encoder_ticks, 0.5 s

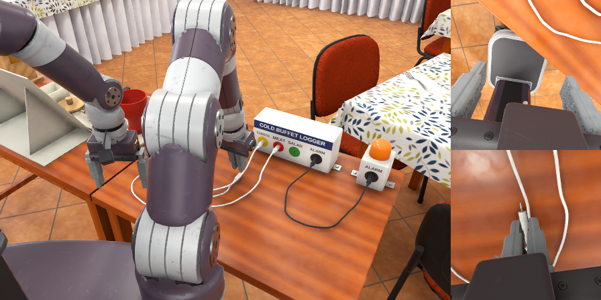R joints 8 30 18 100 -17 19 37, 498 -271 58, 22 -13 -97, -49 -87 0, 9. L joints -34 18 12 112 0 38 34, 350 -8 124, 0 0 -100, 0 -100 0, 94. Torso joints 626. Base. Camera -280 -277 674, 81 4 -59, 4 -100 -2
2138,2388,2258,3185,1852,2264,2472,9,1657,2249,2186,3327,2047,2478,2439,94,626,0,0,2048

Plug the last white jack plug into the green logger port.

2194,2497,2239,3087,1893,2263,2378,0,1657,2249,2186,3328,2047,2478,2439,94,626,0,0,2048
